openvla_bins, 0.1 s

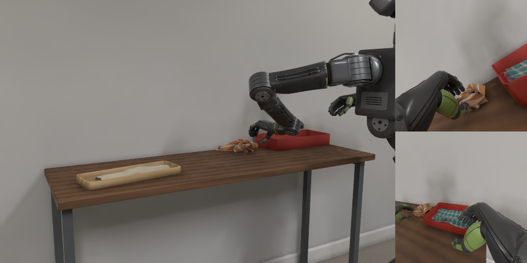R 680 -95 1816, -66 74 -13, -46 -27 85, 45, tips 15 17 124, 21 77 126, 4 77 125, -13 78 121, -27 79 110. L 284 30 1735, -39 67 63, 46 74 -49, 28, tips 15 -25 124, 21 -68 125, 4 -68 125, -12 -69 121, -27 -71 109. Base. Camera 376, 0 -99 -16

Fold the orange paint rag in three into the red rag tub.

129 127 125 125 128 132 120 128 128 128 128 128 128 128 128 128 128 128 128 128 128 128 127 130 127 130 126 129 75 128 128 128 128 128 128 128 128 128 128 128 128 128 128 128 128 128 128
